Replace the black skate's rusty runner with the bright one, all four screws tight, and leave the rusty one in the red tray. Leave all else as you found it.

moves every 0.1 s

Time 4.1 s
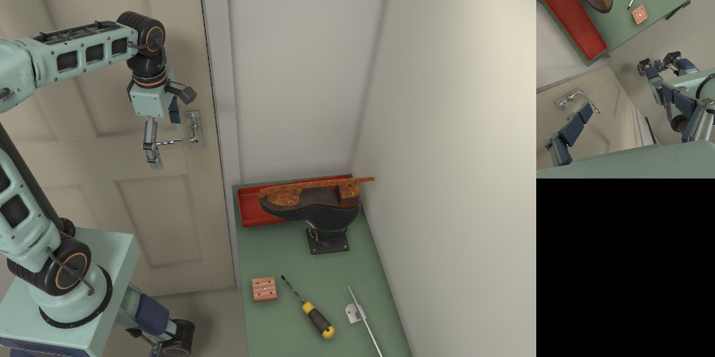C550 R445682431500600500486500401138e400594356

hold
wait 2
Re504500498
hold
Re505500497
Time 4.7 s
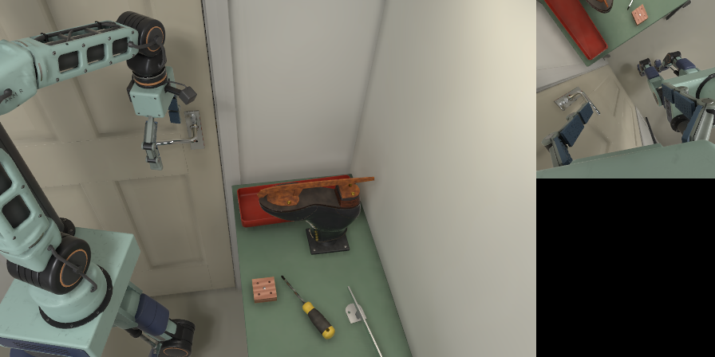C550 R444682431500600500486500401138e401594356

hold
hold
hold
hold
hold
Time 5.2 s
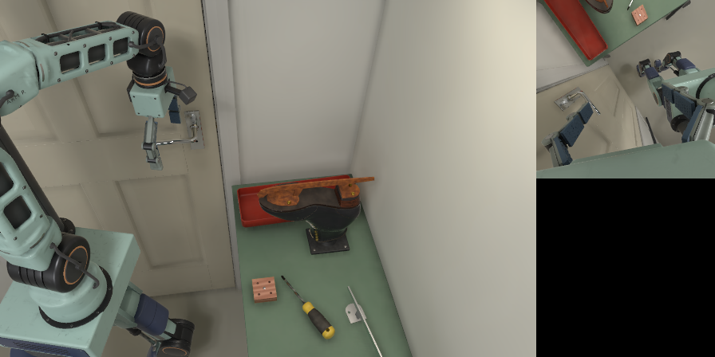C550 R445682431500600500486500401138e402594355

B501504496
B502511490
B504518483
B506524478
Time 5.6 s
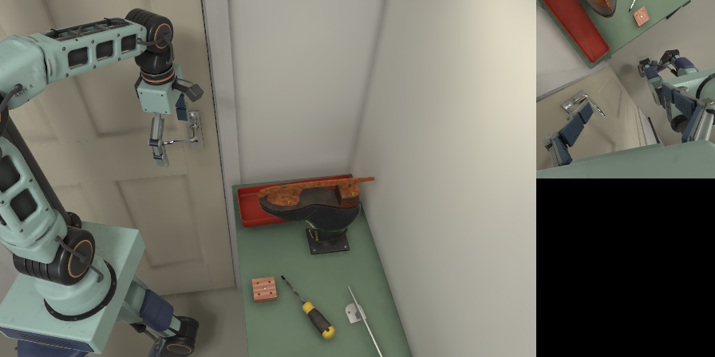C550 R449682435500600500482500402138e404594359

B507528474
B508531471
B508533470
B508532470
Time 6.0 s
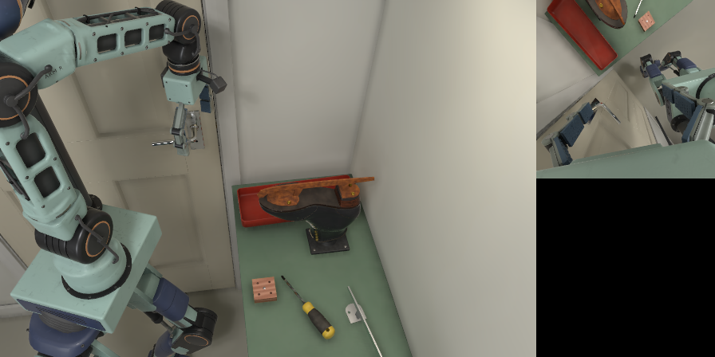C550 R461682443500600500474500404138e409594371

B507531471
B506526475
B505522480
B504516485
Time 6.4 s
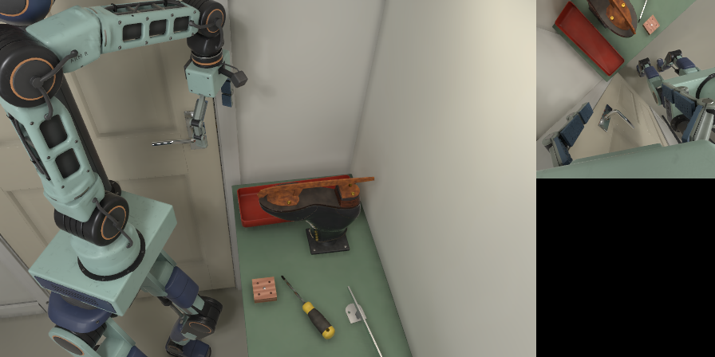C550 R472682448500600500467500406138e415594381

B502510491
hold
hold
hold
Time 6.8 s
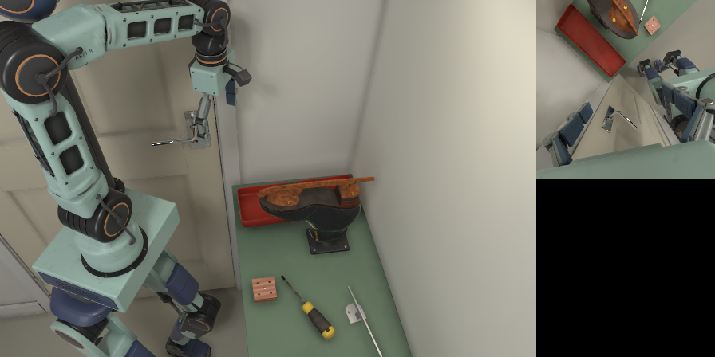C550 R473682449500600500466500406138e416594383

hold
hold
R505503493501502501460
R512506484502504502460
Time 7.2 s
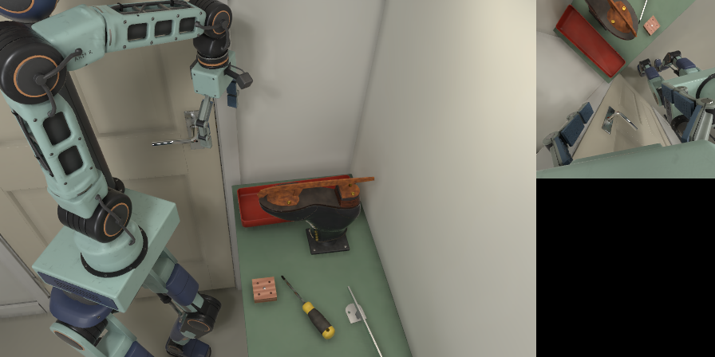C550 R475683447499600501464500407134e416594383

R520510473502507503460
R525513466503509504460
R528516463504510505460
R529516462504509505460
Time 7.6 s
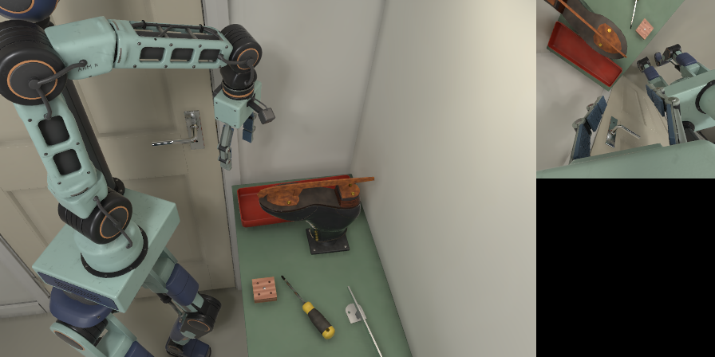C550 R486689432493600507452502413081e417594383

R529515462503509505460
R530515461503510504472
R530515461503511504500
R529515462503510504500
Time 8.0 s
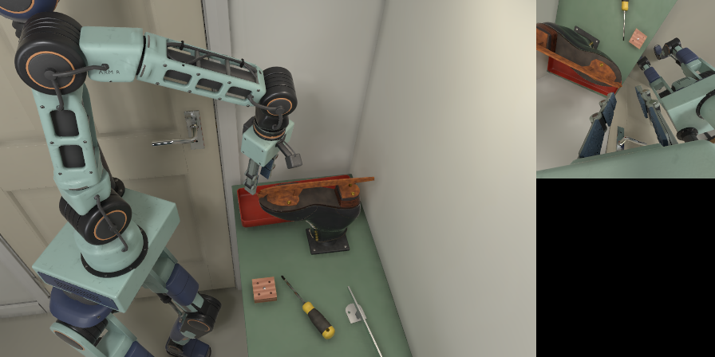C550 R499696414487598514438503421045e425595390

R530515461503510504500
R530515461503510504500
R530515461503510504500
R529516461503510504500
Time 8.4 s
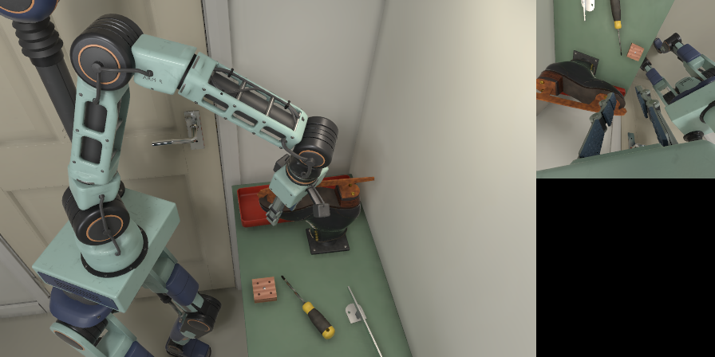C550 R512703397482596521427502432045e442599397

R529518462503510504500e548521508
R528521464502509504500
R523529470501506503500
R519537476501503501500
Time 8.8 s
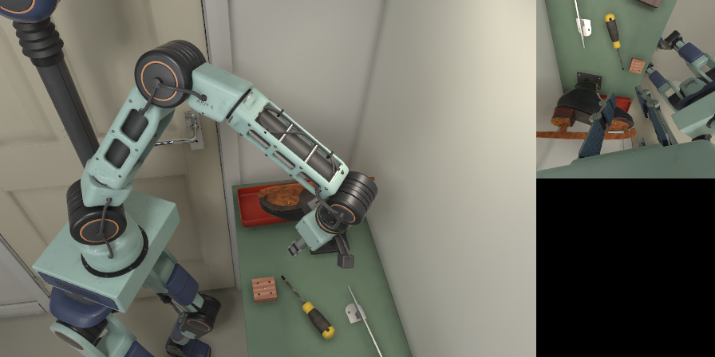C550 R523714381479594527420499440045e464610398

R515543480
R513546484500501499500
R512547485499501499500
R512548485
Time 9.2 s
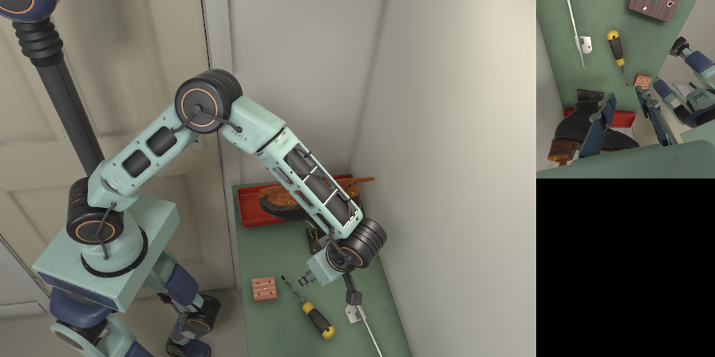C550 R529735374479594528419499441045e478621395

R513547484e528530494
R512546484
R511547486
R510544488
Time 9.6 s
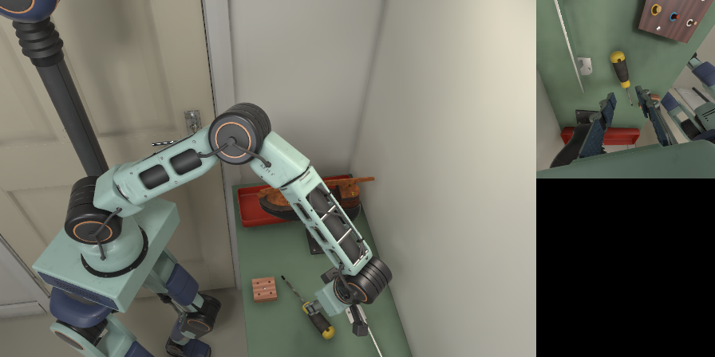C550 R534756368479594528419499441045e490635390

R505534493
R502523498
R501510500
R500503500
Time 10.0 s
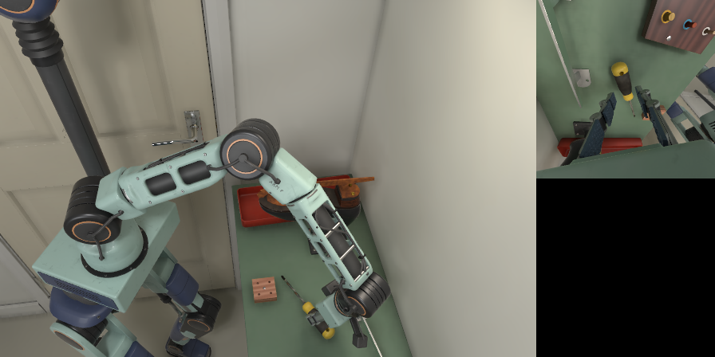C550 R535764366480594528419500441045e494642388

hold
hold
hold
hold
R500508500500501500500
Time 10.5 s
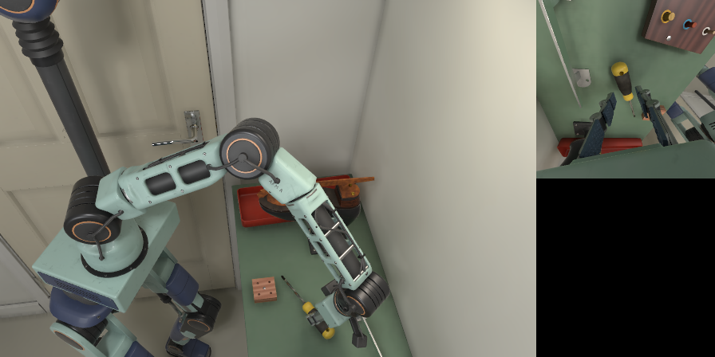C550 R535764366480594528419500441045e494642388

R500517499
R500520499500501500500
R500517499
R500514499
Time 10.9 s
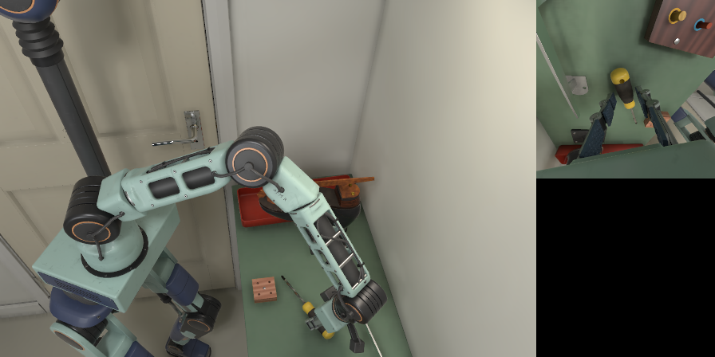C550 R535772366480594528418500442045e496646387

R500512500500501500460e504509502
R500507500500501500460
R500502500499500500460
R499500499499500500463
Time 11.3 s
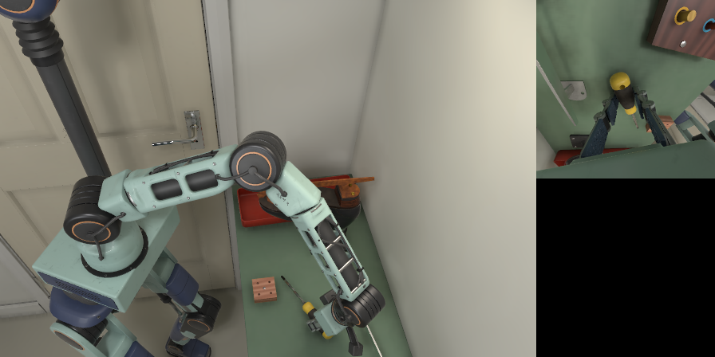C550 R535775366480594528418500443034e498649387

R499500500500500500500
hold
R500499500
R499490500
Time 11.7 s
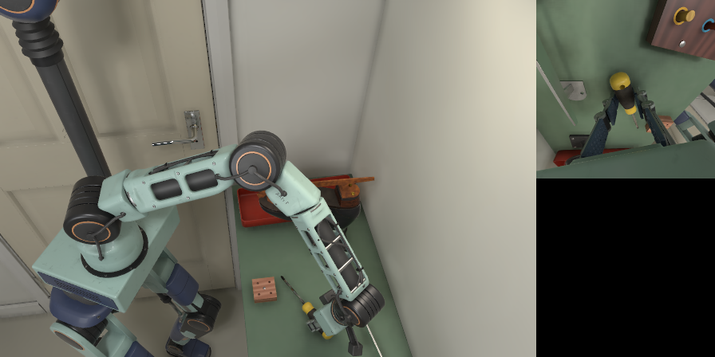C550 R534775366480594528418500443033e497649387

R497480498499501499500
R488474489496506498500
R477473480492511497500
R468477474489514496500
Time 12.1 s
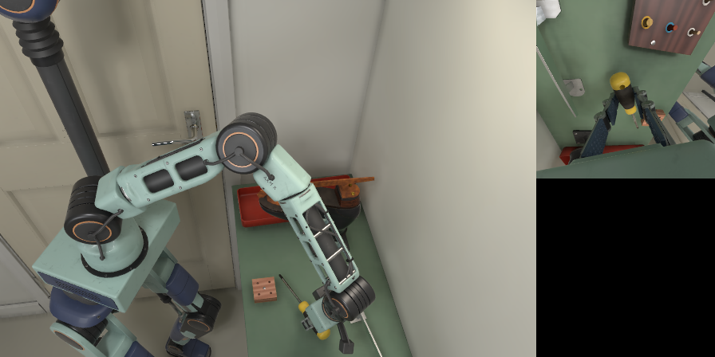C550 R529765361486596523413499450033e491637389

R463481470487517496500
R463484468487518496500e476471513
R464485469487517496500
R469488474488514496500
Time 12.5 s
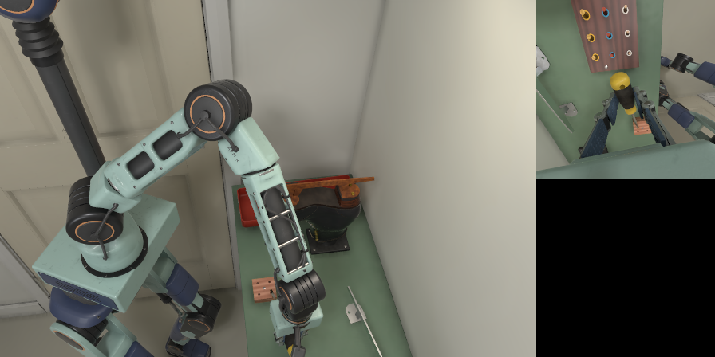C550 R513757347498600506403499475033e480623394

R475494480490511497500
R486504491495507499500
R494511501498503500500
R498503509
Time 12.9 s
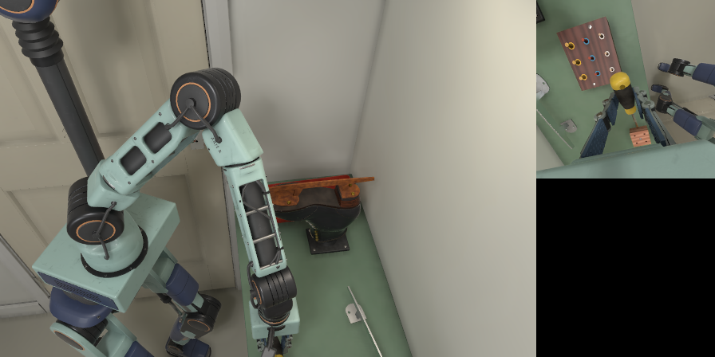C550 R506758343501600496401500487033e477620395

R498490514
R497483516501500501500
R497482518
R497483520
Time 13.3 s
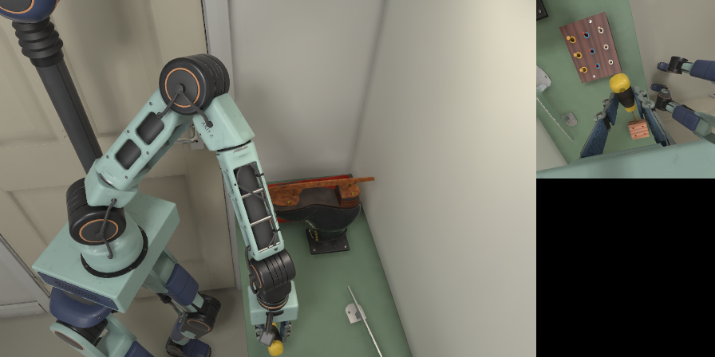C550 R505752348501600494401500487034e471616401

R496483520503500501500
R496484520
R497484520
R497485521503500501500e484492510
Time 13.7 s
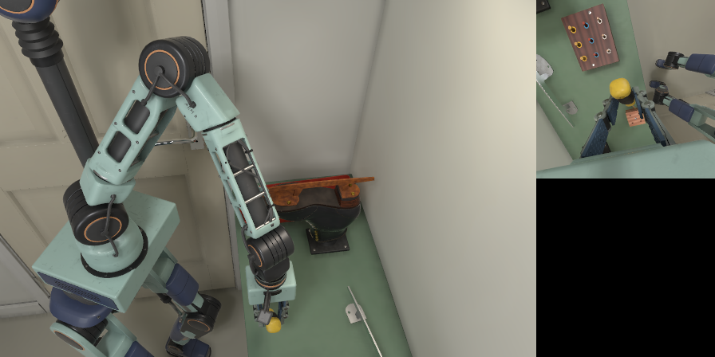C550 R504744356501600494401500487033e463611406

R497486523
R497488523504500500500
R497489523
R496491524503500501500
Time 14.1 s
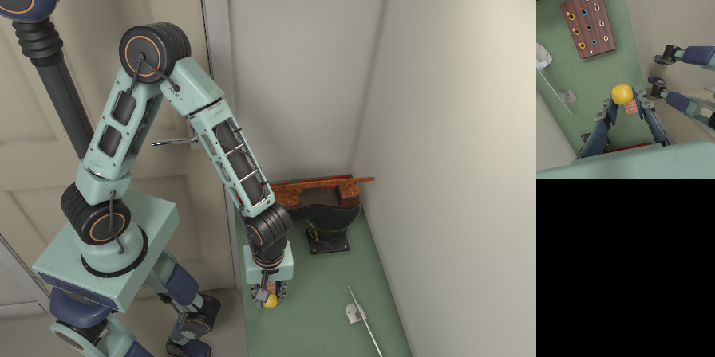C550 R503739365501600496401500486033e455607410

R496493525
R496494524
R496495524
R497497522503500501500
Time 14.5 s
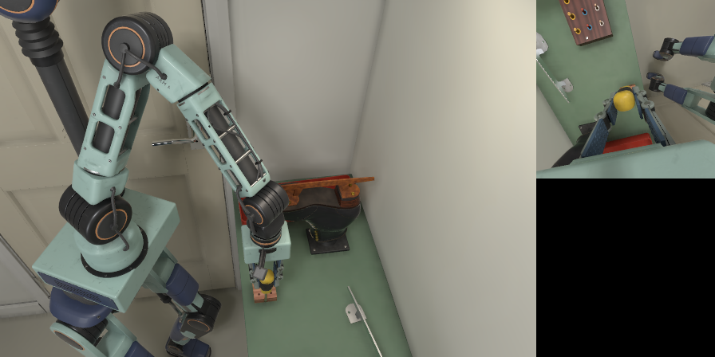C550 R501736375500600496401500486032e448605413

R497498519
R498498512
R499499505
hold
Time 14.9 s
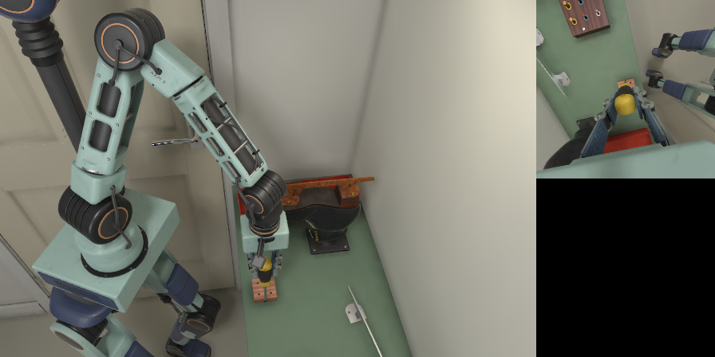C550 R501735380500600497401500487032e445605415

hold
hold
Re499494483
Re497491473
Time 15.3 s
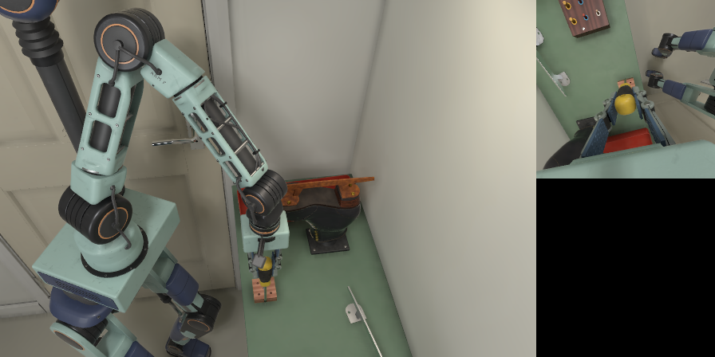C550 R501735380500600497401499487032e445604412

Re498491472
R500499500e498492474
Re498493476
Re498494478
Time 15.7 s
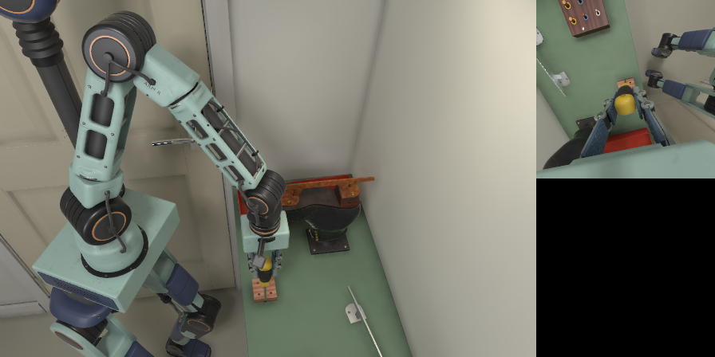C550 R501735380500600497401499487032e444601403

Re498495480
R500498500e497496481
Re497497482
R500499500e498497484
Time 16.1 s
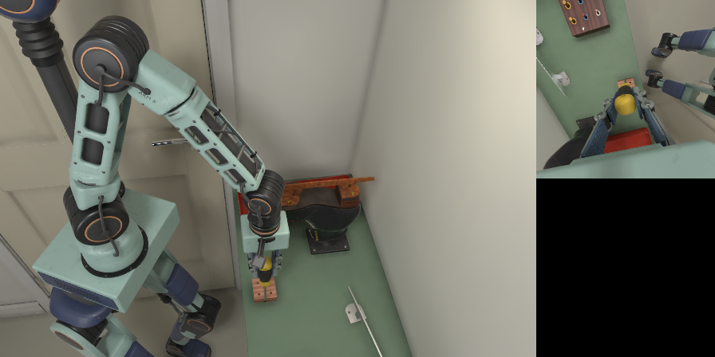C550 R501735380500600498401499487032e443599395

R501499498501500499500e498498487
R501497493500500499500e497498491
R500491491e494497493
R500484496e488496495
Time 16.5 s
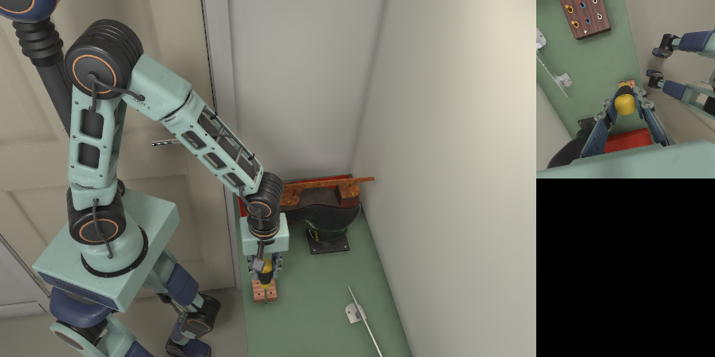C550 R501733378500600499401500487032e441598391

R502474503499501500500
R503463509499502500500
R505456513500503500500
R506456517500503501500
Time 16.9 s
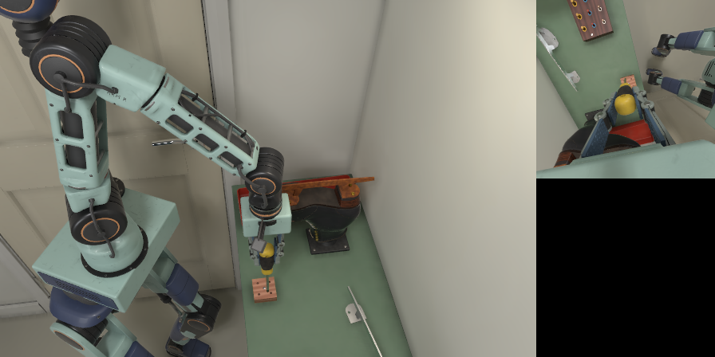C550 R502718382501600498401501490032e430596388

R507456520500503501500
R507455521500503501500
R507454521501503500500
R508455521501503500500
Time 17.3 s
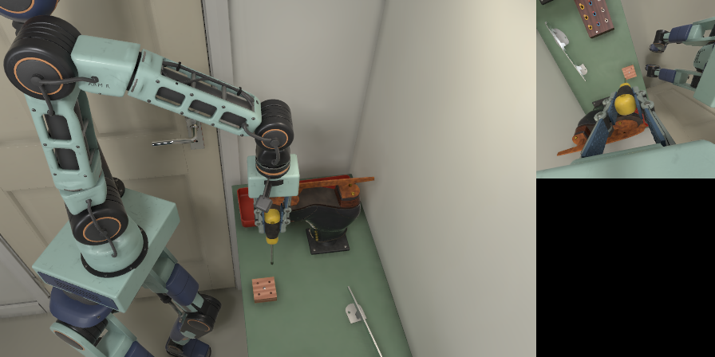C550 R505698391500600498400500494032e423595386

R508455521500502500500
R508455521500502500500
R508458523500503500500
R510460528500503501500
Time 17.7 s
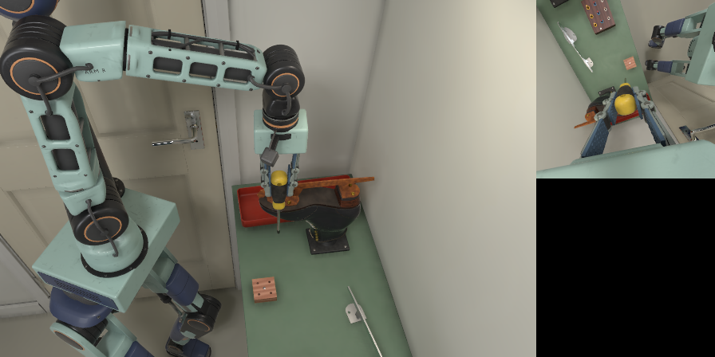C550 R509678400501600498400501499032e422594386

R513472533500502501500
R516487539
R514500535
R508509525
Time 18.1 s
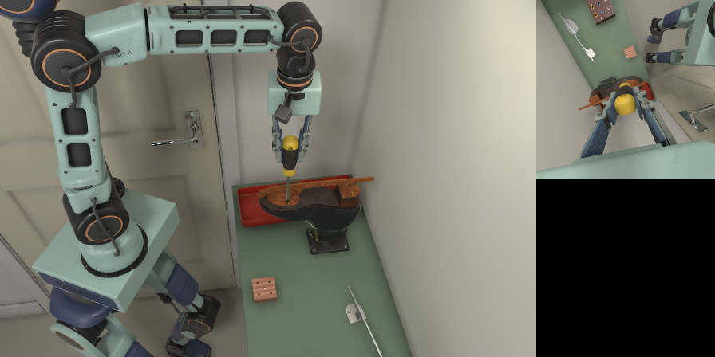C550 R515671416499600498400499500032e430596392

R503510512
hold
R500501500
hold
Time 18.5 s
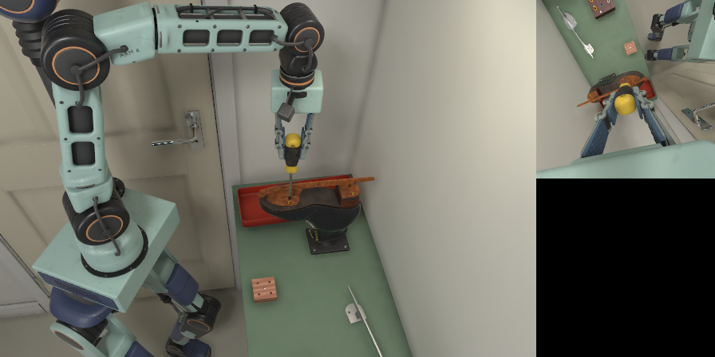C550 R516673419500600498400500500032e431596393

hold
hold
R500504501501499500500
R500507501502498500500
R501507501
